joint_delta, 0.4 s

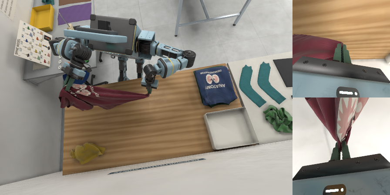R joints 158 5 -81 72 54 -102 71, 593 -48 576, 89 -30 -35, 32 95 -1, 7. L joints 141 78 -88 131 96 -94 52, 408 345 234, 31 -1 -95, 2 100 0, 4. Torso joints 393. Base. Camera 781 495 1270, -30 -15 -94, -22 97 -9

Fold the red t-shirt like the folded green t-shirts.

R490532509566503491518498 L491500496510499499519496 B500500500
